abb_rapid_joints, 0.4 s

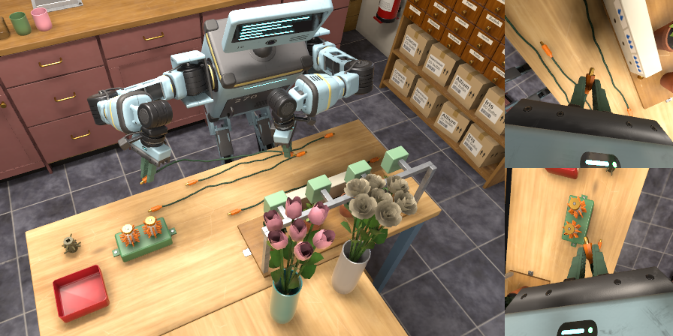R joints 146 73 -85 102 -98 116 -97, 467 -500 217, 17 -30 -94, -86 -51 1, 14. L joints 141 3 -89 88 -78 100 -44, 465 -36 141, 11 14 -98, 78 -62 0, 14. Torso joints 343. Base. Camera 1289 -518 1172, -59 25 -76, 37 93 2
T_ROB_R: MoveAbsJ [146.1,73.1,-84.8,102.4,-98.1,115.8,-97.5], vmax, fine, tool0;
T_ROB_R: g_MoveTo 14.2;
T_ROB_L: MoveAbsJ [140.6,2.8,-89.4,88.0,-78.1,99.8,-43.5], vmax, fine, tool0;
T_ROB_L: g_MoveTo 14.2;
Set_torso [343.3];
Set_base [0.0,0.0,0.0];

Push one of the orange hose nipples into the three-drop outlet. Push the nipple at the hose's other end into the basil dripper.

T_ROB_R: MoveAbsJ [147.5,63.9,-84.1,104.3,-91.6,113.0,-101.1], vmax, fine, tool0;
T_ROB_R: g_MoveTo 0.0;
T_ROB_L: MoveAbsJ [137.3,6.0,-90.5,87.2,-84.2,96.4,-65.2], vmax, fine, tool0;
T_ROB_L: g_MoveTo 0.3;
Set_base [-0.1,-0.1,0.0];
